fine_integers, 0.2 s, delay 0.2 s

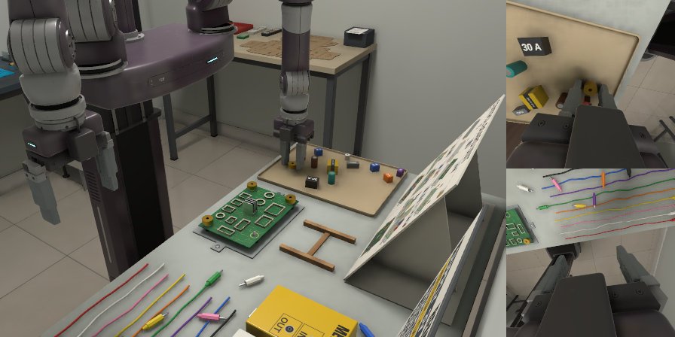R 299 -427 244, 0 1 -100, 0 -100 -1, 94. L 314 182 23, 0 0 -100, -100 -2 0, 35. Base. Camera 833 -740 606, -50 71 -50, 82 57 -2
29934,-42740,24350,-31350,-8,40,9400,31389,18231,2296,22442,-21977,-4,3451,0,0,0

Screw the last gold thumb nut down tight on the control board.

29898,-42725,24364,-31349,-7,34,9400,31411,18196,2338,22453,-21991,16,3451,-7,1,-1
